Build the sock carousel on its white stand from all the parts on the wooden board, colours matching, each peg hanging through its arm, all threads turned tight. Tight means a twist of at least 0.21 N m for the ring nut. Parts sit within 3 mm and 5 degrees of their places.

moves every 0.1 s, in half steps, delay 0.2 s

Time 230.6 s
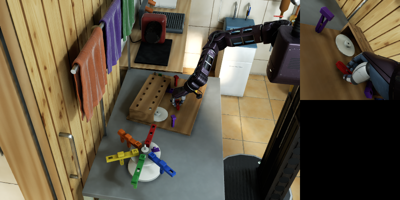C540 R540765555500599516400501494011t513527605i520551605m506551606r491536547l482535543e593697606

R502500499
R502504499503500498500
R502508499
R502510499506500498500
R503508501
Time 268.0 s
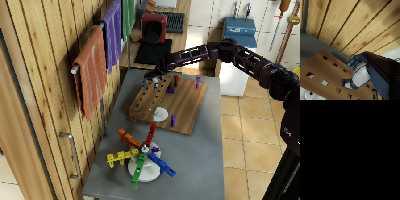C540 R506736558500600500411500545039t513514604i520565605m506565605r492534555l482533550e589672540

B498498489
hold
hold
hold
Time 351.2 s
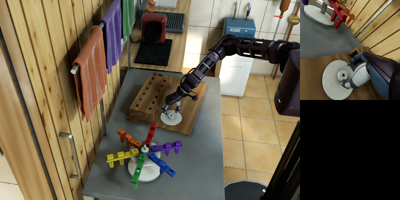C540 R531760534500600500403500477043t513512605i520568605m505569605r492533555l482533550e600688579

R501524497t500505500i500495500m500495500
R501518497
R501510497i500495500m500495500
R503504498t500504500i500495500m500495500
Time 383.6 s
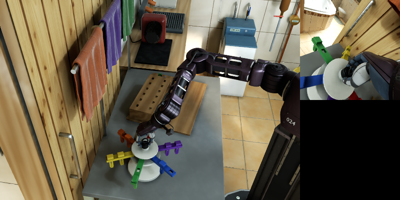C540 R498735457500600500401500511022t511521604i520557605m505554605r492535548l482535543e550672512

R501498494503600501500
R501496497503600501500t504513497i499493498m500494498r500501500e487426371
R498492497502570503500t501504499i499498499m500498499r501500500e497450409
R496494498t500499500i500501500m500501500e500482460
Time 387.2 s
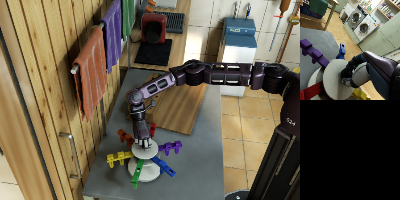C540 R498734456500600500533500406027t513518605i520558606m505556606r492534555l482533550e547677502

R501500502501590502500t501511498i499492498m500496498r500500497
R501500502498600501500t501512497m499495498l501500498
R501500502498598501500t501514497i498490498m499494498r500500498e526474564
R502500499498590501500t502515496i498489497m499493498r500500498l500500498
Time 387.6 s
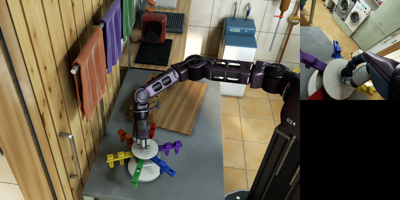C540 R497734456500600501501501400023t513521604i521557606m506557605r492534553l482533548e550675512

R502500499500584500500r500500498l500500498
R502500499500582500500r500500498
R501500497500582500500r500500498l500500498
R501500497498584501500
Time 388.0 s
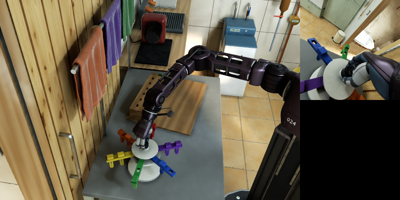C540 R498734457500600501443501418022t512521604i520557606m505556605r492533551l482533546e554671521

R501500497499594503500
R499500498499602503500t503516496r500501499l500501499
R499498498499608503500
R499500498498608501500e469500429
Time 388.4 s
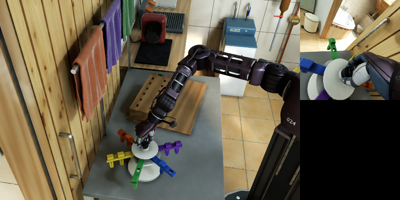C540 R498735457501600501407501462022t512521604i520556605m505556605r492533549l482533544e554671520

R501500497500604500500e470486422
R501502497500598500500t504517495m500495498r500501499l500501499
R501502497502598499500
R501500497502602499500t504515496i499492498m500496499e485418368
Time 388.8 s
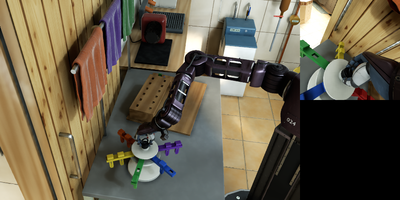C540 R498735457500600500405500532022t511520604i520556605m505555605r492534548l482534544e548670508

R497496499501580502500t502506499i499496499m500498499e494436393
R497496499501542502500t500499500i499500500m500499500r500499501l500499501
Rt501497500i500502500m500502500
Rt502496500i500505500m500504500
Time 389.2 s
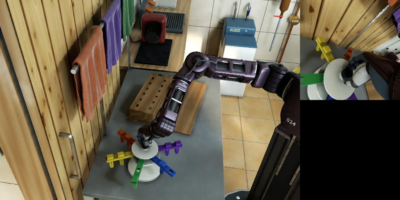C540 R498735457499600501445499583023t510520604i520556605m505556605r492535547l482535543e545658486

Rt503495500i501508500m500507500r500500502l501499502
Rt503496500r500500502l501499503
Rt502498500r499500504
Rt501500500i500501500m501502500r500500503
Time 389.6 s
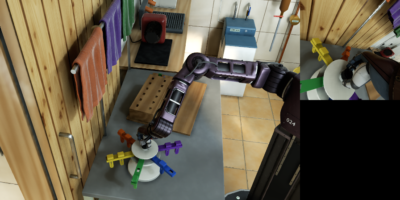C540 R497734457500600500446499584032t511515604i520561605m505560605r492534549l482534544e545658485

R503498501500472500500l500500501
R502500499500432500500t500501500r500500502l500500501
R504500500500402500500l500500501e509502589
R506500498499394498500r500500502l500500501e515526609
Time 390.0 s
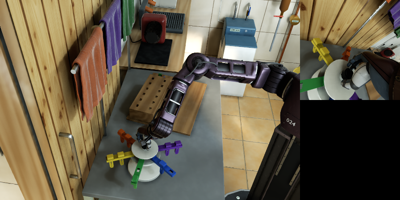C540 R497734457500600501442499581038t512514604i520564605m505564605r492534552l482533547e545658487

R504498500499392498500r500500502l500500501e522550616
R503498501500392500500l500500501e530552614
R501496502499392503500l500500501
R501496502498394501500l500500501
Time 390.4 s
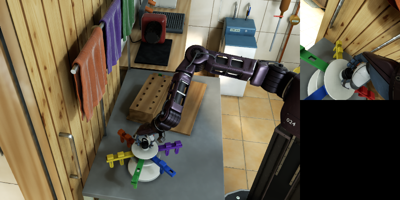C540 R498735456501600501404501526037t512514604i520564605m506564605r492534554l482533548e548662505

R502500499499400498500l500500501
R502500499499410498500
R502498499498418501500
R500498500498420501500e500514504
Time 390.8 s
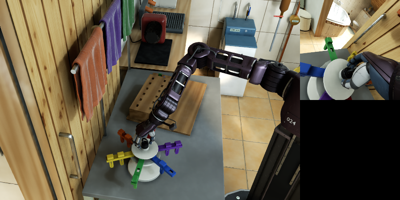C540 R498735457501600501410501457037t512514604i520564605m506564605r492534555l482533549e553666519

R500498500500422500500
R501498497500418500500
R502498496500408500500
R505498497500398500500t500505500i500495500m500495500e475546442
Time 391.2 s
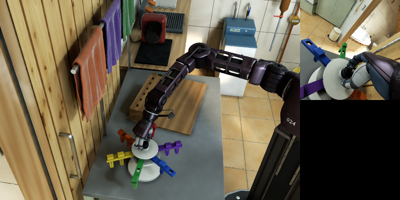C540 R497735457500600501445501416037t512514604i520564605m506564605r492534555l482533549e554668520

R505498497500392500500
R506500498499402498500i500495500
R502496496497438499500t500504500i500494500m500495500
Ri500494500m500495500
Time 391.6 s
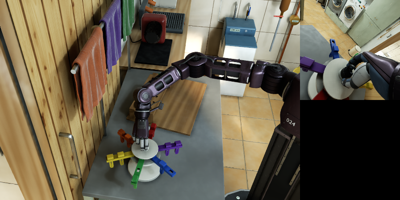C540 R497735457500600502507501400031t513517604i520561605m506561605r492534555l482533549e549675510

Rt500499500i500500499
R504498502i500501499m500495500
R503498501501502502500t500504499i499495499m500499499
R503500501501530502500t501510498i499492499m500496498r500500498l501500499
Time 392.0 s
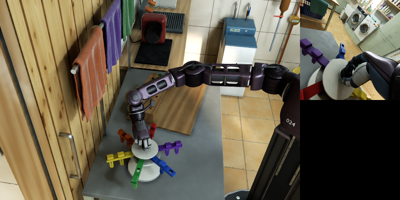C540 R497734456500600500534500406026t513519604i520558606m506556605r492534555l482533549e547677501

R502500503501568502500t501513498i499491499m499495498l501500498
R505498504501596502500r500500497e528474593
R504498502499602503500t502513497i499491498m500494498l501500498
R503500501498596501500t503514496i498489497m500492497r500500498l500500498
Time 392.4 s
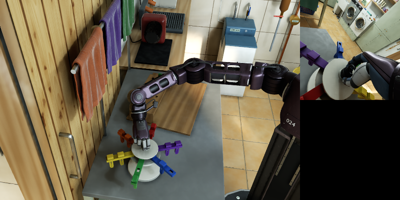C540 R497735456500600501506501400023t512521604i520557606m505555605r492534554l482533548e550675513

R503500501498588501500r500500498
R504498500498584501500i498489497r500500498l500500498
R503498498498582501500r500500498
R503498498498582501500
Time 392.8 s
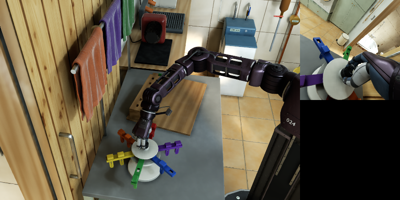C540 R497735457500600502452501412022t511521604i520557606m505555605r492534552l482533546e554672520

R503498498499584503500t504515496r500500498l500501498
R503498498499594503500
R502498496498604501500
R501498497498608501500m500494498r499501499l500501499
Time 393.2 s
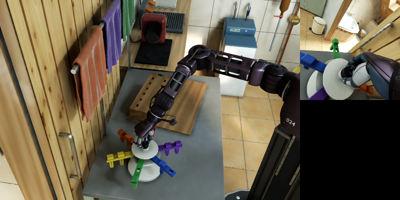C540 R498735457500600501413500451022t511521604i520556606m505555605r492534550l482533545e554671522

R502498496500608500500e468500423
R502500496500602500500e467478414
R503502493502598499500
R502500496502600499500t506516496r500501499
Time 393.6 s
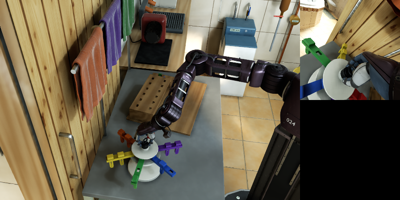C540 R498735457500600500402500519022t511520604i520556606m505554605r492534548l482535543e550672512

R501498497503600501500t505513497i499493498m500495498e486426369
R499496498501572502500t502505499i499497499m500498499e496446403
R498496497501534502500t500499500i500501500m500501500r500499501
Rt500497500i500503500m500503500
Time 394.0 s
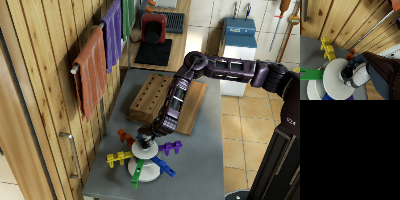C540 R498735457500600500434500576022t511520604i520556605m505555605r491535547l482535543e545661491

Rt501495500i500505500m500504500
Rt503494500i500508500m500508500r500500502l500499501
Rt504495500i500506500r500500505l500498505
Rt503499500m500504500l500499503
